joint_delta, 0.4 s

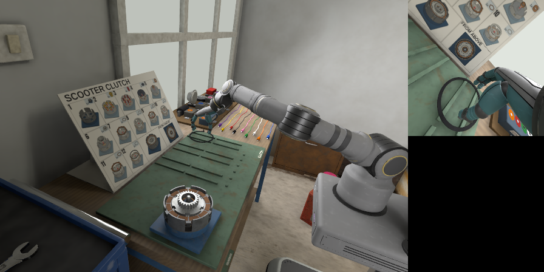R joints 151 -72 98 73 98 62 -50, 653 -79 868, 0 0 -100, 100 2 0, 60, tips 13 3 105, 18 75 105, 4 76 105. Torso joints 455. Base. Camera 304 719 1279, 35 -82 -45, -90 -42 7

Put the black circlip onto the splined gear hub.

R498508549521492457472501t500498500i500502500m500501500 B500500500
